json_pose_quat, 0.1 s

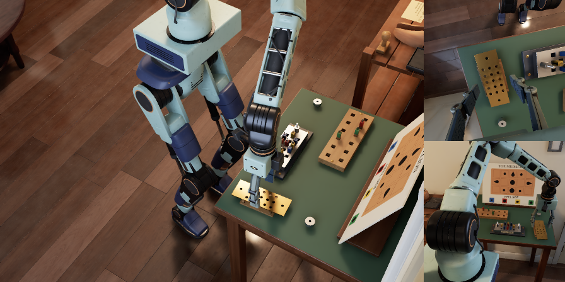R 482 -254 44, 0 1 -100, -18 98 1, 78. Base. Camera 919 -888 1163, -45 47 -76, 77 63 -6
{"arm": {"position": [0.482, -0.254, 0.044], "rotation": [0.002, -0.089, 0.996, 0.005], "gripper": 0.078}, "base": [0.000, 0.000, 0.000]}

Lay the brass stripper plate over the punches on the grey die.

{"arm": {"position": [0.482, -0.255, 0.038], "rotation": [0.002, -0.090, 0.996, 0.005]}}
